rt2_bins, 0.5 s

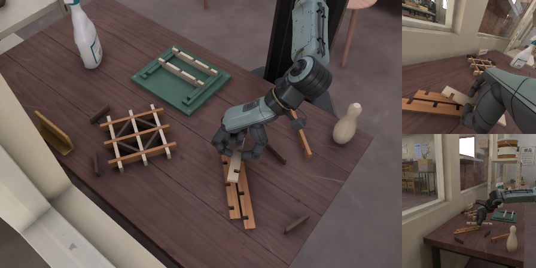R 711 108 41, 30 8 -95, 33 -95 2, 8, tips 23 36 129, 24 74 131, 8 53 80, -14 50 71. Base. Camera 1151 296 777, -50 -33 -80, -52 85 -2

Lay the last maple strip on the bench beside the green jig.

0 101 67 127 125 137 63 255 128 130 127 128 126 127 128 129 126 128 129 126 128 128 128
